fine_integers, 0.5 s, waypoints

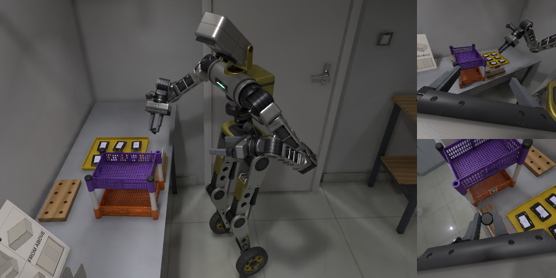R 418 -74 239, 45 46 -77, 71 -70 0, 26. L 274 310 344, 56 -79 -27, -83 -54 -14, 110. Base. Camera 760 1219 1070, -36 -75 -56, -90 44 -1
41827,-7436,23864,-25145,-10571,-9183,2579,27422,30954,34411,18575,-11452,15255,11000,0,0,0

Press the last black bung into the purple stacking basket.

40666,1242,26674,-24349,-11596,-8983,0,27415,30958,34415,18565,-11452,15257,11000,10,13,1
